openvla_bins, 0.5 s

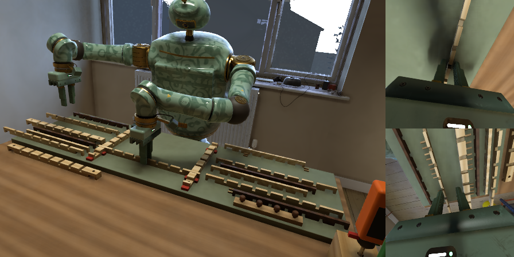R -491 -106 984, -8 92 39, -36 34 -87, 30. L -152 97 811, -8 92 39, -36 34 -87, 19. Base. Camera 1231, 8 -92 -39

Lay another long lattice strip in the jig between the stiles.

128 128 128 128 128 128 69 175 112 103 128 128 128 48 128 128 128
